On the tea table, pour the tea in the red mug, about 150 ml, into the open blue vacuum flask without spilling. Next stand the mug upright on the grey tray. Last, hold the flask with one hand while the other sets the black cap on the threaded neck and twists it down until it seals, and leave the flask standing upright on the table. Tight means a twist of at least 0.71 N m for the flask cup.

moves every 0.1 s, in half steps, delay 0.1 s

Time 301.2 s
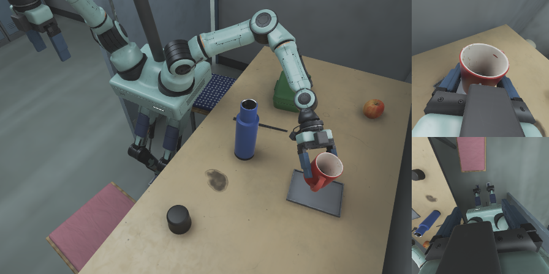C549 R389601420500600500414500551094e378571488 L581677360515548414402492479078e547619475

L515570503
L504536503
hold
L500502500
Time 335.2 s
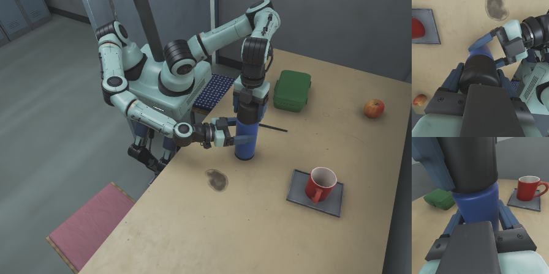C549 R532676411597514518518500402073e413653441 L528658410500600500420500560074e544612482

L499502498499628498500e502504499
L502502499498626501500e504510500
L502502499498626501500e500500504
L501502497498626501500e501502502
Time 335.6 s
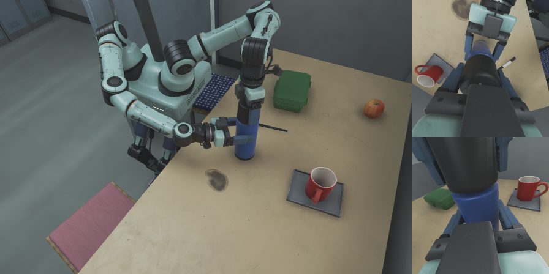C549 R531676411597513518518500402073e413653441 L528658410500600500485500599074e544612481

L499502498497626499500e498498501
L499502498497624499500e499500498
L499502498497610499500e498498501
L501500497497588499500
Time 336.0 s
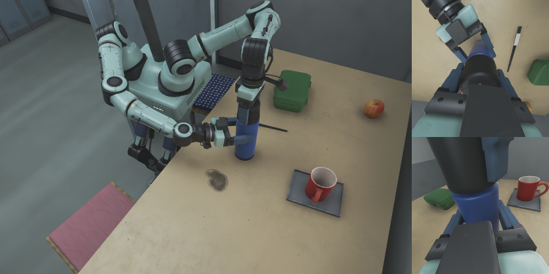C549 R532676411597514518518500402073e413653441 L528658410500600500558500581074e544612481

L501500497498554501500
L501500497498526501500
hold
hold
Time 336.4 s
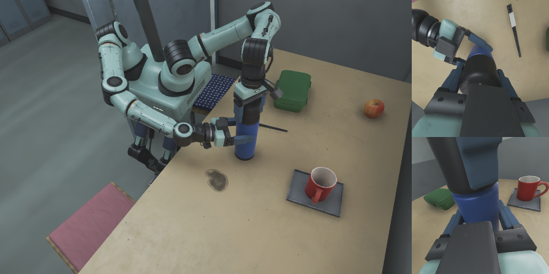C549 R532676411597514518518500402073e413653441 L528658410500600501586500552074e544613481

hold
L500500500497500499516
hold
hold
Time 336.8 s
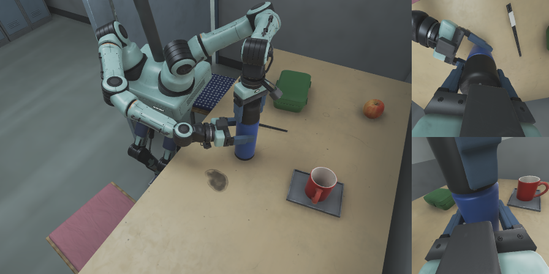C549 R532676411597514518518500402073e413653441 L528658409500600500586500551085e544613481

L500500500500500500500
L500500500500486500500
L500500500500462500500
L500500500500432500500
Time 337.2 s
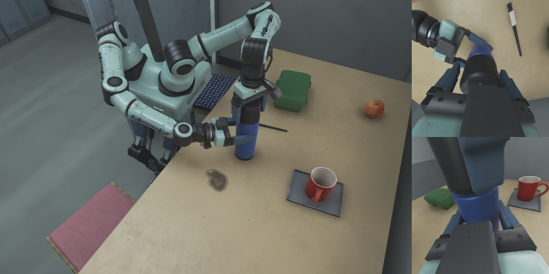C549 R532676411597514518518500402073e413653441 L528658409500600500585500552090e544613481

L500500500501406502500e480460510
L500500500500388500500
L500500500500380500500e473452509
L500502500500386500500
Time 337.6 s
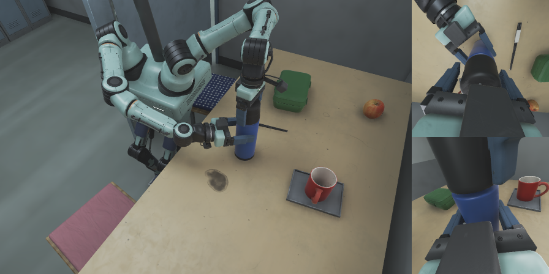C549 R532676411597514518518500402073e413653441 L528658409500600500549500587090e541606483

L500500500500402500500
L500500500500432500500
L500500500500464500500
L500500500
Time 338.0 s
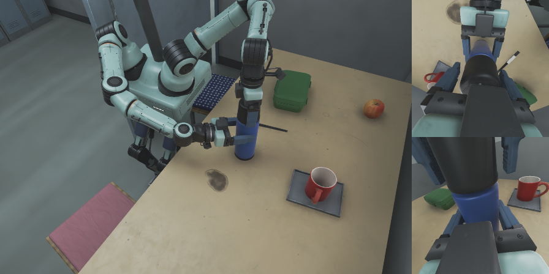C549 R532676411597514518518500402073e413653441 L528658409500600500489500599090e536598484

hold
L502500499500500500500
L500500500500500500460
L500500500500500500460
